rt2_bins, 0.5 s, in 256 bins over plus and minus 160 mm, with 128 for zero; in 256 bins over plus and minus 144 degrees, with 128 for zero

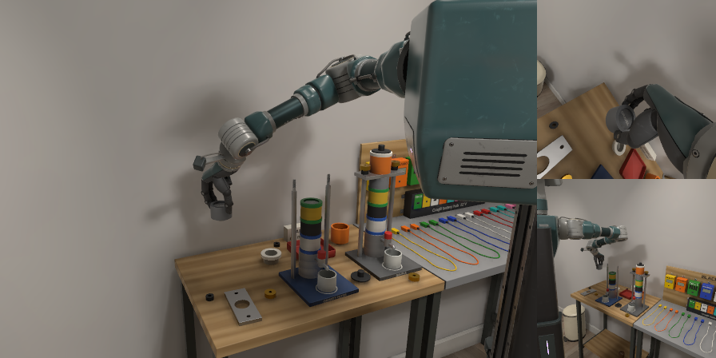R 523 -364 223, -10 -15 -98, 84 -54 0, 48, tips 16 14 124, 24 77 125, 6 77 125, -10 41 57, -22 41 52. Base. Camera 169 578 595, 22 -93 -29, -97 -23 -1

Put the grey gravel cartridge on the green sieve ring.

0 55 70 169 128 128 121 166 128 128 128 128 128 128 128 128 128 128 129 127 128 128 128 128 128 128
